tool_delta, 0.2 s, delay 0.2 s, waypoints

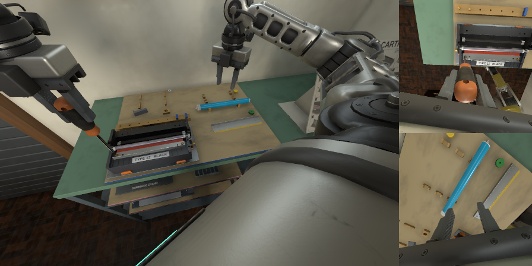R 98 270 457, 0 100 0, 84 0 -54, 45. L -251 191 200, 0 100 0, 100 0 4, 33. Base. Head -38 51. Camera 418, 0 78 63, 100 0 0

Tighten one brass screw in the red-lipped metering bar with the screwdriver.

R500499500500500500500 L500500494499500490467 B500500500 E503499
